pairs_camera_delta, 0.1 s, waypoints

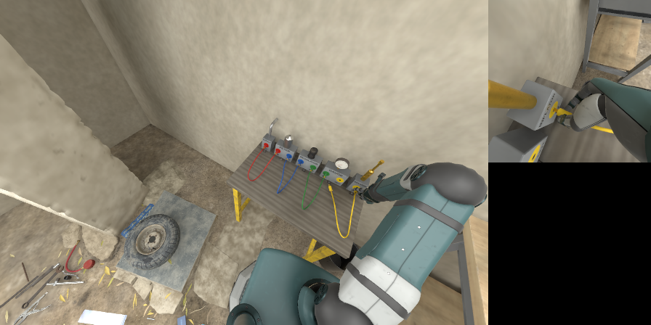R 613 157 884, -12 -16 98, 67 71 20, 3, tips 18 35 124, 16 61 126, 7 45 63. Base. Camera 856, 0 -61 -79

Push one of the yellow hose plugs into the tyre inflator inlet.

position x=+2 y=+0 z=+4 rotation rx=-0.2 ry=+0.0 rz=-0.1 grip=-3 thumb thumb_x=+1 thumb_y=+10 thumb_z=-3 index index_x=+1 index_y=-10 index_z=-3 middle middle_x=+0 middle_y=+0 middle_z=+0 | base forward=+0 left=+0 turn_left=+0.0
